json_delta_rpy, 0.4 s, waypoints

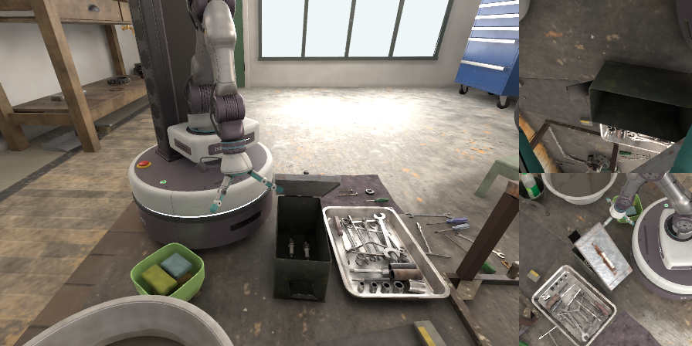R 356 -102 273, 25 -9 -96, -26 95 -16, 119, tips 0 -99 102, 86 50 101, -88 51 99. Camera 796 -430 656, -65 58 -48, 67 74 -1

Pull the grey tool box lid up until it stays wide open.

{"arm": {"position": {"x": -39.6, "y": 53.4, "z": 73.4}, "rotation": {"roll": 0.5, "pitch": 5.4, "yaw": 15.1}, "thumb": {"thumb_x": 0.0, "thumb_y": -1.6, "thumb_z": -1.9}, "index": {"index_x": 1.8, "index_y": 0.8, "index_z": -2.7}, "middle": {"middle_x": -8.0, "middle_y": 4.0, "middle_z": -14.0}}}
